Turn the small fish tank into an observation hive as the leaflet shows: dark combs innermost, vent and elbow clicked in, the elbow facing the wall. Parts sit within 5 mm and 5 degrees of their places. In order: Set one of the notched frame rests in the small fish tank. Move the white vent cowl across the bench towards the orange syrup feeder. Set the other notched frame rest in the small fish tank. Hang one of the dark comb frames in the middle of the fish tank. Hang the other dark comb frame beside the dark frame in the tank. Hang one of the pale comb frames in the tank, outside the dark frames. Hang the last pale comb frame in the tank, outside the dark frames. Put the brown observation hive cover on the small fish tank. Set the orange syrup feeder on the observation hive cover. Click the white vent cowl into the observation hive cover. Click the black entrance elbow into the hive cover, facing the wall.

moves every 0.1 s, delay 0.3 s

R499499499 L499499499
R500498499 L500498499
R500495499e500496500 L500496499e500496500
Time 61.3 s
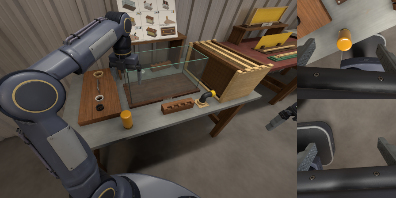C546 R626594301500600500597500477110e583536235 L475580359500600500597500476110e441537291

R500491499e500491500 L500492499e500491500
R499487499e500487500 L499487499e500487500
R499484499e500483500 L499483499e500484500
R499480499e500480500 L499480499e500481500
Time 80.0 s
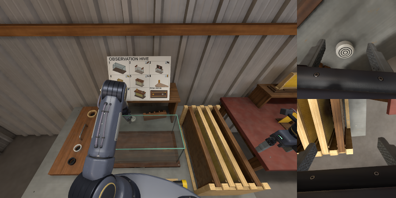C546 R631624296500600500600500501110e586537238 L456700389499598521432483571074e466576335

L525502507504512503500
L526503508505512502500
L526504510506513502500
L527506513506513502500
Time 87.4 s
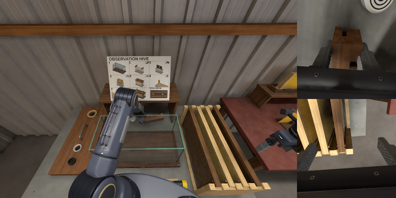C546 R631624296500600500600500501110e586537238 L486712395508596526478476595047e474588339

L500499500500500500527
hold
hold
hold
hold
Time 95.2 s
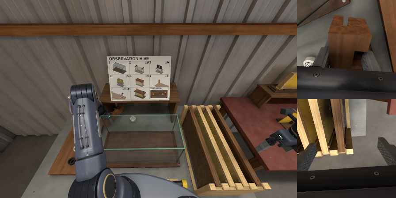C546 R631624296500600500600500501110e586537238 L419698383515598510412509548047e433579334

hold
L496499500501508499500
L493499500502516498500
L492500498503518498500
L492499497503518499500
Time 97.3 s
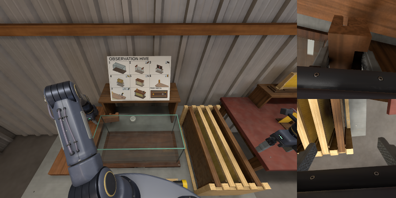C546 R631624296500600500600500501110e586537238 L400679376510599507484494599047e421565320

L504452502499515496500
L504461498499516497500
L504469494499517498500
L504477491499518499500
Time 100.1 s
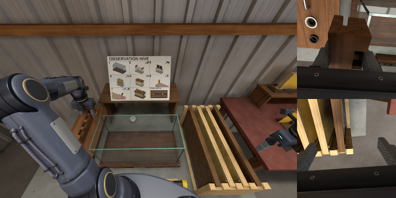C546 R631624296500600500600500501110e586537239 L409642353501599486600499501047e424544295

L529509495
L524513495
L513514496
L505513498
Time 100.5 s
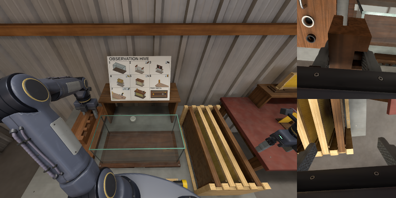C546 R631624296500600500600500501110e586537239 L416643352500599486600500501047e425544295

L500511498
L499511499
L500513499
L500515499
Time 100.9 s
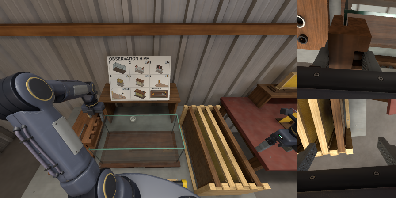C546 R631624296500600500600500501110e586537239 L421650351500599486600500501047e426545298

L500516499
L500516499
L500510499
hold
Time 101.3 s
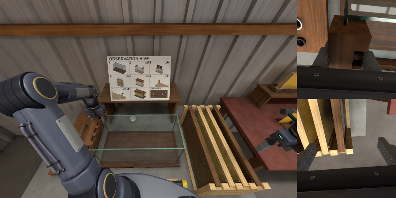C546 R631624296500600500600500501110e586537238 L421656351500599485600500501047e425547301

hold
L500500499501500500523
hold
hold
L500500499500500500500
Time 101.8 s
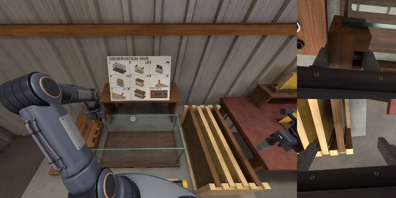C546 R631624296500600500600500501110e586537239 L421660351500599485600500501047e425548303

hold
hold
hold
hold
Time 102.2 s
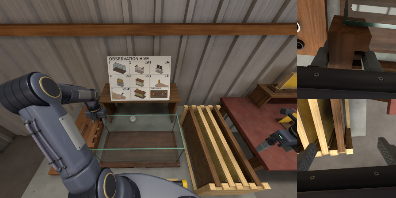C546 R631624296500600500600500501110e586537239 L421660351500599485600500501065e425548303

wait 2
L499486499
L499472499500500500480
L500464500500499500500
L499464501500497500500
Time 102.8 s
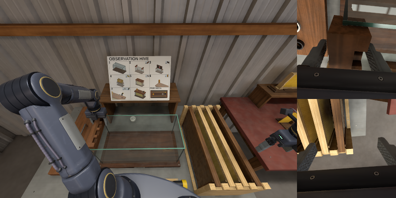C546 R631624296500600500600500501110e586537238 L421660351500599485600500501070e425547302

L496468506501491500500
L492475510502485500500
L491485513502483500500
L491493514502482500500
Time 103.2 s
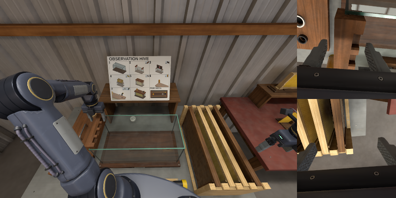C546 R631624296500600500600500501110e586537239 L420645352500599486600500505053e426543295

L490499514502481500500
L490503514502480499500e495507511
L490507514502480499500e494508512
L490510513502481500500
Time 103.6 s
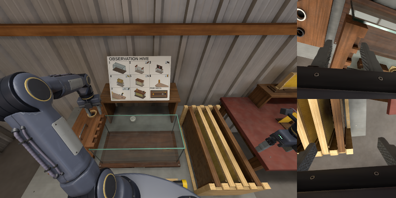C546 R631624296500600500600500501110e586537239 L417639358503599489595500530050e426544297

L490512511502481500500
L491515510502481500500
L490518508501482500500
L490521506501481500500
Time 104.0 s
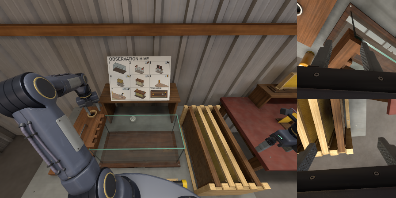C546 R631624296500600500600500501110e586537239 L413643364507600493582498557050e424548302

L491524504501481500500
L491524503501481501500
L491525502501481501500
L491528502501481500500
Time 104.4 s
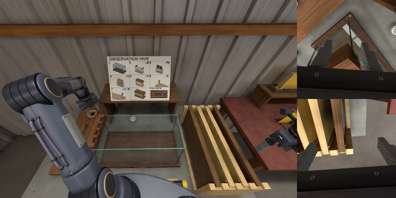C546 R631624296500600500600500501110e586537239 L409652368508600497563497578050e423552307

L492529502501481500500
L492529502501481500500
L493530502501481500500
L493531503500481500500
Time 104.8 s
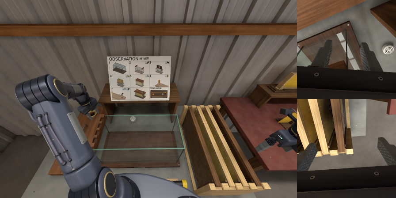C546 R631624296500600500600500501110e586537239 L405664369508600500539497592050e422557313

L495532505500481501500
L496533507500481501500
L499533509500481501500
L500533510499481502500
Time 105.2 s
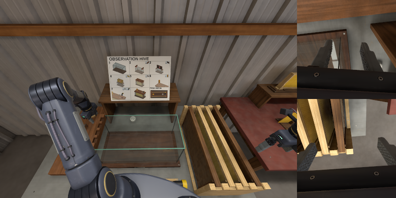C546 R631624296500600500600500501110e586537239 L402677371508600502511497599050e421565320

L502532511498482503500
L504528511498483502500
L512518508499485498500
L519507505500486494500
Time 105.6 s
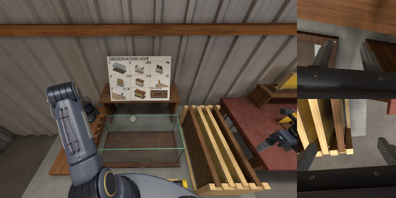C546 R632624296500600500600500501110e586537238 L401692375505600502483499598050e424576329

L522501505501486491500
L521501506500485491500
L518500507500484493500
L516499507500482495500
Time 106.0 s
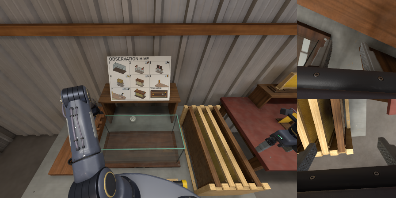C546 R631624296500600500600500501110e586537238 L407699379510600502461502592050e425581332

L512499505500481497500
L509499503499481498500
L509498502499481499500
L508498502499481500500
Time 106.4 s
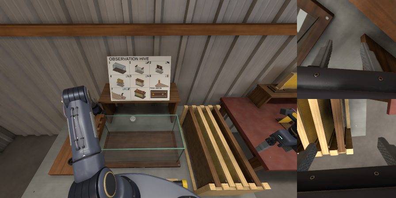C546 R631624296500600500600500501110e586537238 L415699382518598505439507579050e427581333

L508498501499481501500
L508498499498481502500
L509498496497482504500
L510498496497485506500
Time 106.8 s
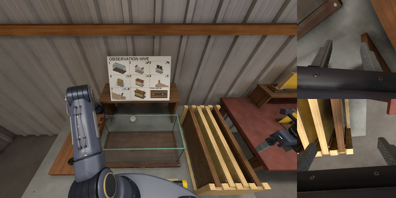C546 R631624296500600500600500501110e586537238 L418699383517598508419509558050e431580334

L515498496498491507500
L519498498499496508500
L521500500500501507500
L522501503502503505526
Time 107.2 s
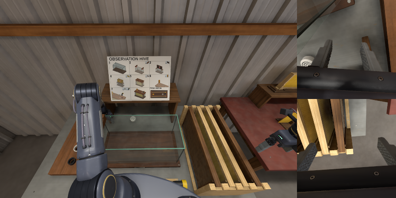C546 R631624296500600500600500501110e586537238 L422698382508599508407505537050e442577336

L523504506504504503500
L525507509506504501500
L526510511507503499500
L527511512507503499500
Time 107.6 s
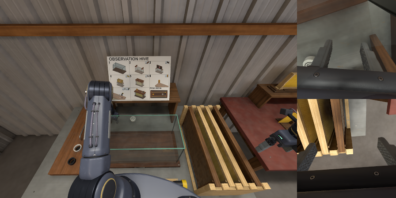C546 R631624296500600500600500501110e586537238 L431698383500600509407496538050e453576336

L528512512506504499500
L529513513506504498500
L526513514506503498500
L523513514505503499500
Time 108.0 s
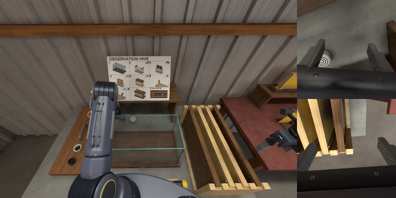C546 R631624296500600500600500501110e586537238 L443703388501598519409493542076e457579338

L521513512504503499500
L517512511503502499500
L510507506
hold
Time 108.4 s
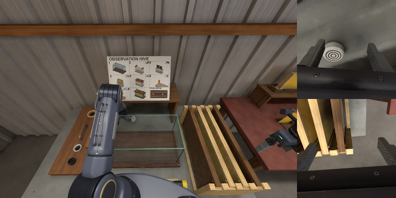C546 R631624296500600500600500501110e586537238 L454709394504597526412491546076e459585340

hold
hold
hold
hold
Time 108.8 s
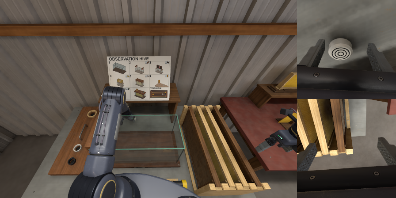C546 R631624296500600500600500501110e586537238 L458712396505596527412491547076e461588341

L499499500
hold
hold
L499499499
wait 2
L503504503501501499500
L507508508502502498500
L509510510503502498500
L509510509
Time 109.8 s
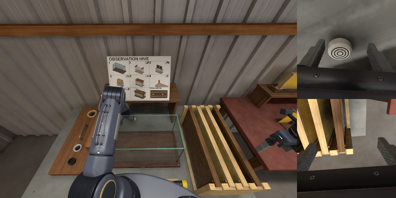C546 R631624296500600500600500501110e586537238 L458712397505596528412491547076e460588341

L509509509502501499500
L509509508
L505505505
hold
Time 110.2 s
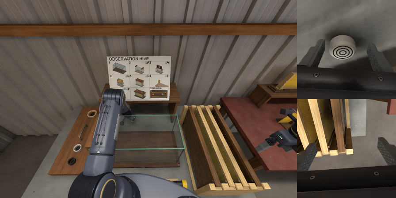C546 R631624296500600500600500501110e586537238 L462716401508595530413491549076e460594343

hold
L500499499501500500460
L500499499500500500460
L499499499500500500460
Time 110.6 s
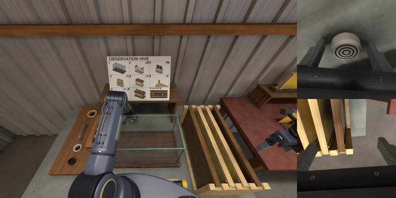C546 R631624296500600500600500501110e586537238 L463718403508595531413491549076e461596343

L499500499500500500460
L499500499500500500460
L500500499500500500490
L500500499500500500490
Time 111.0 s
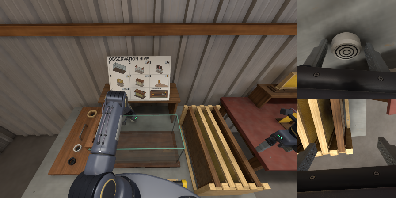C546 R631624296500600500600500501110e586537238 L463718403508595531413491549053e461596343

L500500499500500500490
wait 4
L500493495
L499486491
L497482490
L494484488499500500500
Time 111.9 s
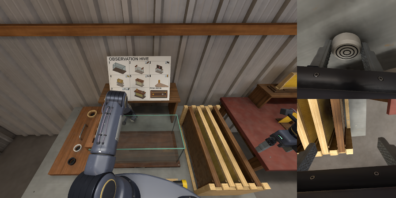C546 R631624296500600500600500501110e586537238 L463718403508595531413491549051e461595343

L490484487498499500500
L486484486498498501500
L481484485497498501500e492483494
L477485484496497501500e491484494
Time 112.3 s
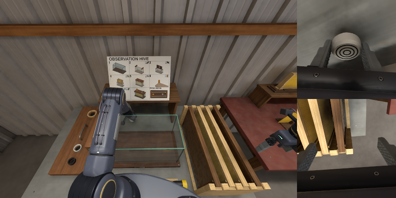C546 R631624296500600500600500501110e586537238 L462711398508595531413492549051e459587341

L473487485495497501500e493487494
L471488485494497502500e494490495
L469489485493496502500
L469490487493496502500
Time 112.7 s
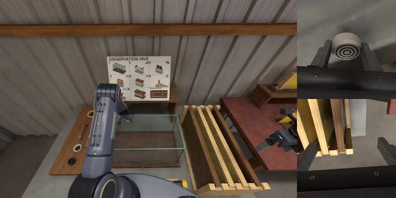C546 R631624296500600500600500501110e586537238 L454705392506596526411493546051e455580338

L469492488493497501500
L470492489494497501500
L473493490494496501500
L475495491495496500500
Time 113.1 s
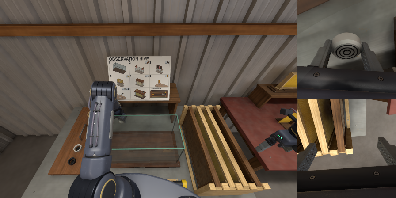C546 R631624296500600500600500501110e586537238 L441701386502599517409495542051e452576336

L477497493496496497500
L478498495498497495500
L479499498500500493500
L481500501502504492500
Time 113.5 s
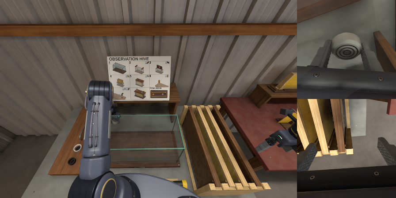C546 R631624296500600500600500501110e586537238 L429698382501600509407498537051e447576336

L485501503503510493500
L490501503504516494500
L492500501503518497500
L492500499502518499500
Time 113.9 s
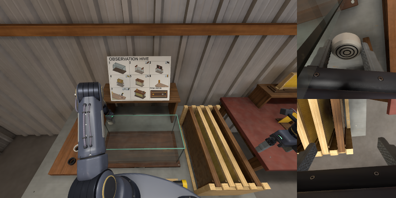C546 R631624296500600500600500501110e586537238 L421698382512599509408507540051e435578335

L492500498502519499500
L493500496501519500500
L491500496501519501500
L491500495501519501500
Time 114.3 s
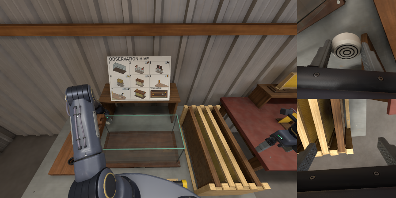C546 R631624296500600500600500501110e586537238 L417699383518598509423509563051e427581333

L488500493501519503500
L486498492501517505500
L482498491501516507500
L479497491501515509500
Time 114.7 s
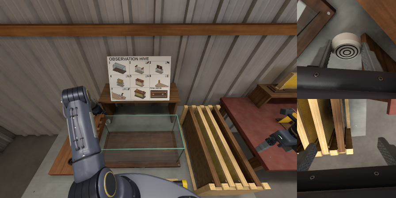C546 R631624296500600500600500501110e586537238 L413699381519598505444507582051e424582332

L478497492500513508500
L478496491500512505500
L477495483500510498500
L476492472500510491500
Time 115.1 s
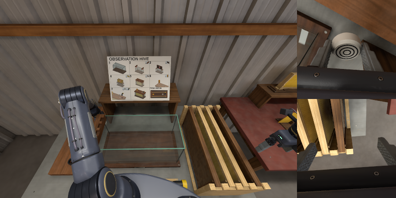C546 R631624296500600500600500501110e586537238 L405699378509600503464501593051e424580331

L477491463500511487500
L478490456500513487500
L482490450500514490500
L488491448500514493500
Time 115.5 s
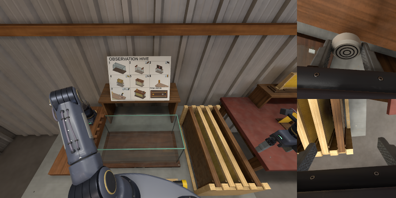C546 R631624296500600500600500501110e586537238 L395696369515599501480502598051e412578324

L491494445501514495500
L493496443501514497500
L494499444501513498500
L494501445501513499500
